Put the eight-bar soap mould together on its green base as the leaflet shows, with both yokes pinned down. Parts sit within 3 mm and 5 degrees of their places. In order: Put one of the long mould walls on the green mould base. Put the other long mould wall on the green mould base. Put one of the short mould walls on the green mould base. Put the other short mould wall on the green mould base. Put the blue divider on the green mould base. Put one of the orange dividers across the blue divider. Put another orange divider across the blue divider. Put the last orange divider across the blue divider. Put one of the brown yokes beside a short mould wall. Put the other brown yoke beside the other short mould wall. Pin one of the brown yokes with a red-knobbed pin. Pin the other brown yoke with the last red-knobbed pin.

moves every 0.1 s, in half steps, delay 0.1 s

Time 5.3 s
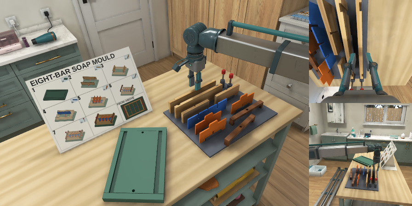C538 R531640449500600500447500585027e549585432

R497538499
R499524498
R500512500
R500506500
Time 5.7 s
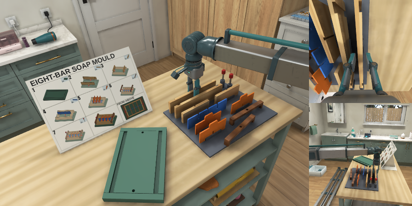C538 R530647449500600500447500585027e549590432

hold
R500502500500500500473
R500500500
hold
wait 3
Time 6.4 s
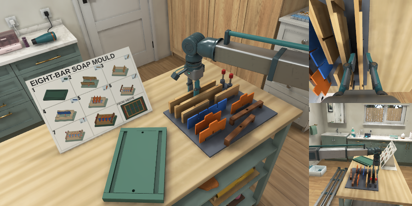C538 R530647449500600500447500585027e549590432

hold
hold
hold
hold
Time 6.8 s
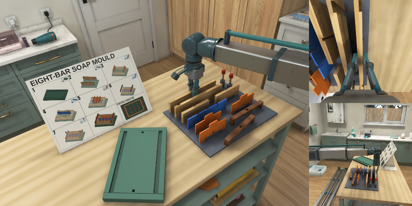C538 R530647449500600500447500585011e549590432

hold
hold
R500474500
R500446500
R500406500
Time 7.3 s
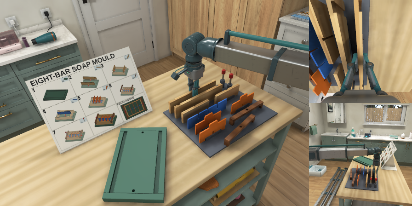C538 R530645449500600500447500585011e549587432

R499380498500502500500
R490370489500510500500
R477376476500520500500
R450406449500540500500
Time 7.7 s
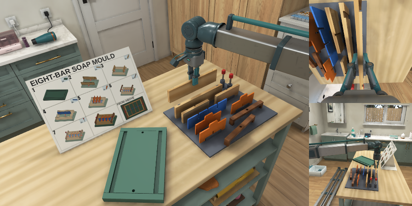C538 R530626448500600500450500586011e548570431

R426440427500560500500
R409470411500574500500
R402484406500580500500
R401492404500582500500
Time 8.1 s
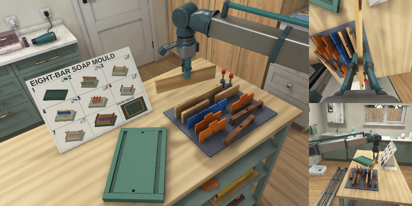C538 R518616436500600500481500598011e535563419

R400496402498582501500
R400500402498582501500
R400500402498582501500
R400500402500582500500
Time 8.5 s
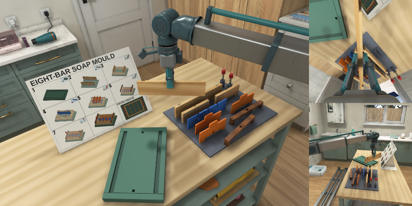C538 R501616420500600500528500596011e520563406

R400498402500582500500
R402498401500582500500
R403498403501582502500
R403502403501582502500
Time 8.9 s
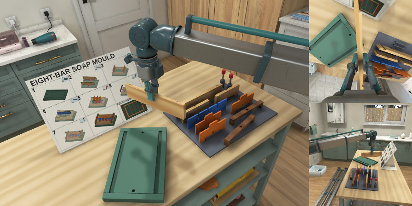C538 R484616404501600500568499573011e505562391

R401506404501582502500
R401516404498582501500
R402528406498580501500
R409552411498576501500
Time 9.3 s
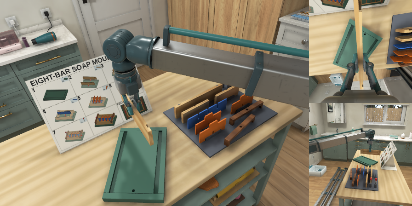C538 R468617387500600500594500534011e489564378

R420572419500568500500
R441590440500552500500
R460594460500534500500
R479584479
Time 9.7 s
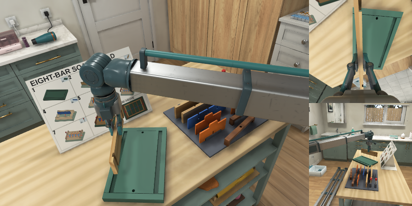C538 R455629375501600500600499497011e479576368

R491564491499508503500
R499538498
hold
R500504500500500500500
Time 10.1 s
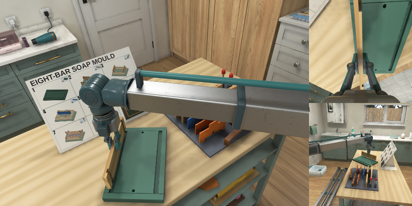C538 R454640373500600500600500492011e478584367

hold
R500500500
hold
hold
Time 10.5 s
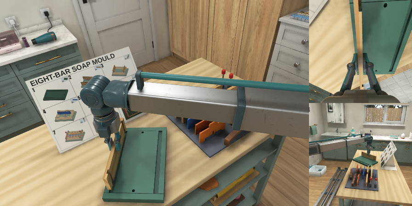C538 R454640373500600500600500492011e478584367

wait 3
R501510502
R501520502
R501526502
R500524500
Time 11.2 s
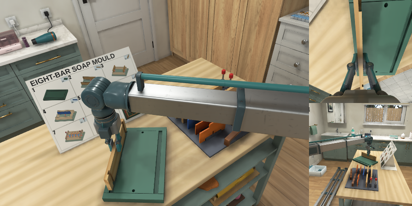C538 R454643373500600500600500492011e478586367

R500518500
R500514500
hold
hold
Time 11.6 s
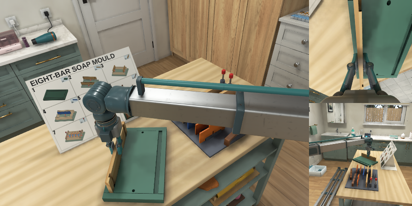C538 R454646373500600500600500492011e478589367

hold
R501502502500500500512
hold
hold
hold
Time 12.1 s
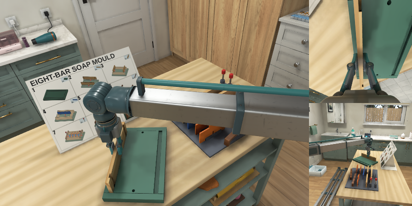C538 R454646374500600500600500492019e478589367

hold
hold
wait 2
R499476498
R503450501
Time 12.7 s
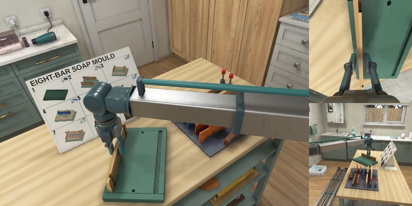C538 R454645373500600500600500492023e478589367

R518420513500506500500
R537408531500514500504
R564418553500524500500
R583438568500532500500
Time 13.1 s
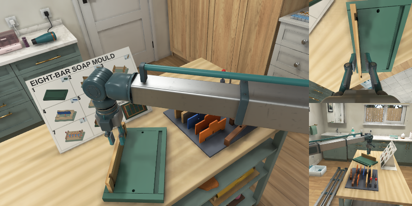C538 R459632378500600500599500486025e483576371

R596462582500536500500
R601478586500538500500
R603488587500538500500
R605496586499540498500
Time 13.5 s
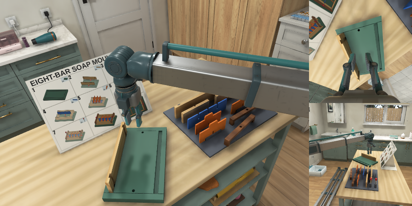C538 R475626391499600500594501465027e499572382

R606498588501540497500
R606500588502540499500
R604500589502540499500
R604500589500540500500
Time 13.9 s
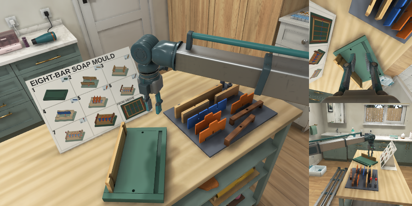C538 R493626406500600500583500445027e515572395

R604502589500540500500
R604504589500540500500
R605508586500538500500
R603512585500538500500
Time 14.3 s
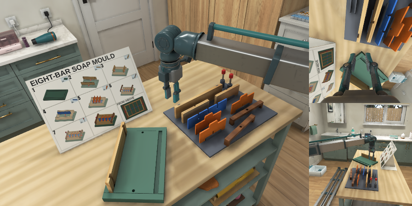C538 R510627421499600500568500427027e531572408

R595522578502534499500
R579532566502530499500
R553540543501520497500
R527542522
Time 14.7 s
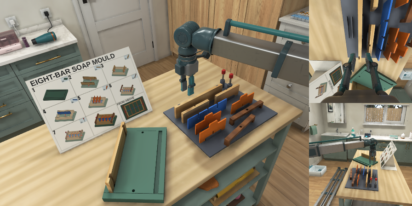C538 R524631432500600500554500416027e544576417

R509532509
hold
hold
hold
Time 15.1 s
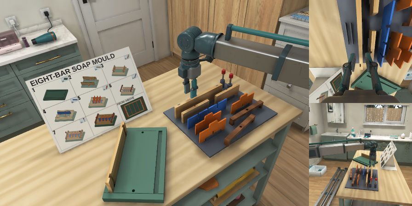C538 R525635433500600500553500415027e545580418

R500500500
hold
R509500504
R522500513
R538502523
R551506531
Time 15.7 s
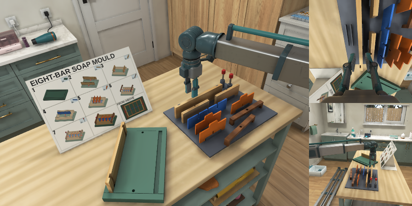C538 R528635435500600500553500415027e547580420

R551520531
R541538524
R526552516
R513554507
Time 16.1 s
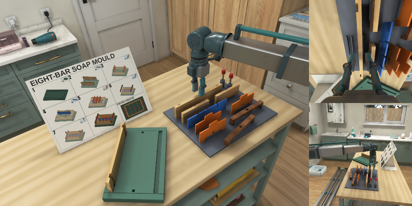C538 R535640440500600500553500415027e554585423

R504544504
R501532502
R500518500
hold
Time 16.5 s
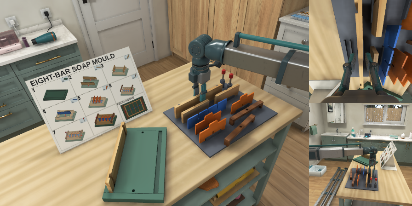C538 R536647440501600500553500415027e554590424

hold
R500500500499500503473
hold
hold
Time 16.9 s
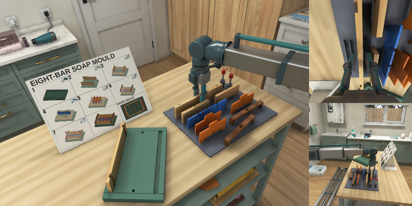C538 R536647440500600500553500415019e555590424

R500500500500500500500
hold
hold
hold
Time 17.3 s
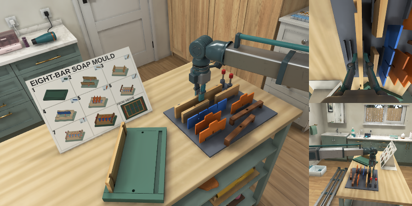C538 R536647440499600500553500415011e555590424

hold
R500476500
R500446500
R500406500
R499380498
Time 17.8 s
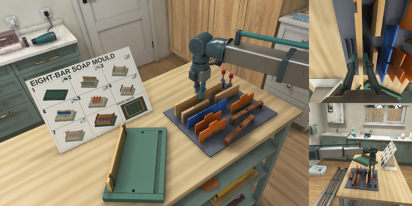C538 R536640440500600500553500415011e555584424

R492370488500496500500
R482376473500490500500
R462406441500478500500
R441440413500466500500
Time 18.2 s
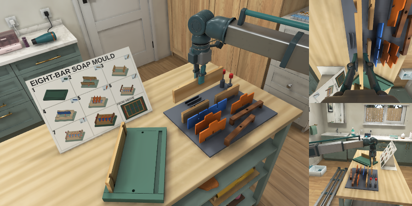C538 R533620436499600500557500418011e553566421

R426470392500458500500
R422484383500454500500
R421492381500454500500
R421496381500454500500
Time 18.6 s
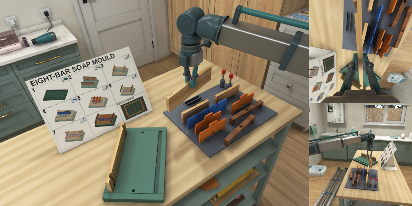C538 R521616418500600500576500435011e542563404

R419498382500454500500
R419500382498454501500
R419502382498454501500
R421506381498454501500
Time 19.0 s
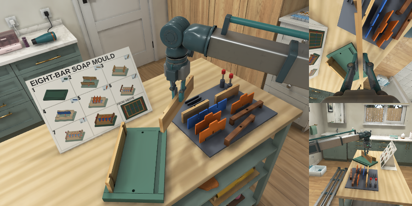C538 R507616398500600500590500457011e530563387

R421512381500454500500
R422524383500454500500
R430546394500458500500
R439570409498464501500
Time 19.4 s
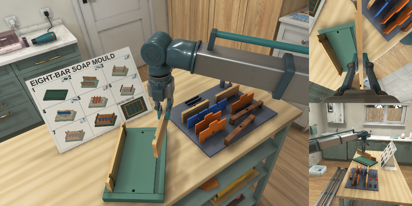C538 R494620378500600500598500482011e518566370

R460590442498478501500
R480598470498488501500
R493586490
R501566497
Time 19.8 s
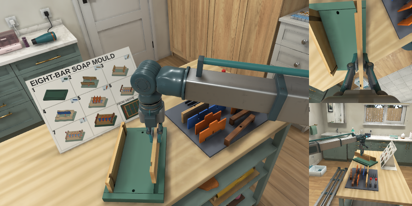C538 R489635371500600500600500492011e513579364

R500540500
hold
hold
hold
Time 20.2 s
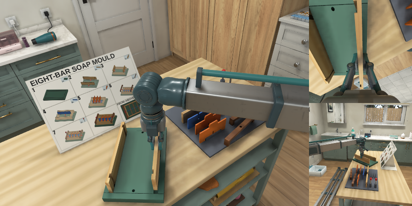C538 R489640371500600499600500493011e513584364

hold
R500510500
R502520499
R502526499
R500526500
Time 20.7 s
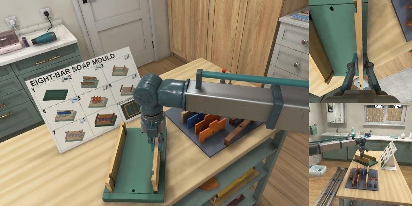C538 R489642371500600499600500492011e514586364

R500520500
R500514500
R500508500
R500504500
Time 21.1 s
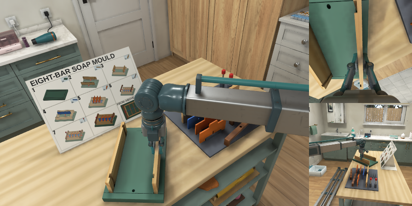C538 R489645371499600499600501492011e513589364

hold
hold
R500502500499500498512
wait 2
R500500500500500500500
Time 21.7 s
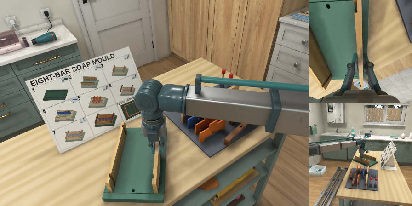C538 R489646371500600499600500492018e513589364

hold
hold
R500500500
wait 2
R500474500
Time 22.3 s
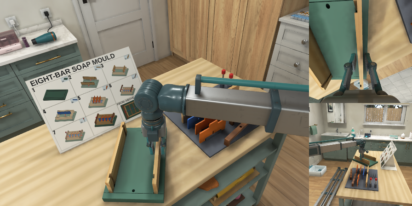C538 R489646371500600499600500492023e513589364

R504448503500502500500
R521418519500506500500
R542406539500514500504
R565418564500522500500
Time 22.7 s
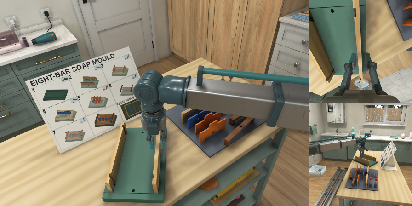C538 R492635373500600499599500489023e516579366

R583440582500528500500
R596464595500534500500
R603482599500536500500
R603492600502536499500
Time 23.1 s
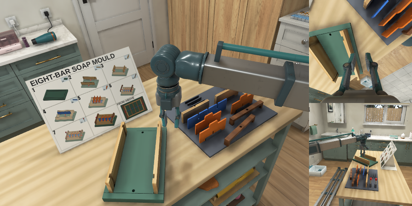C538 R507627388499600499596500472027e530572378

R603496600502536499500
R604498602502536499500
R604500602500536500500
R606500601500534500500
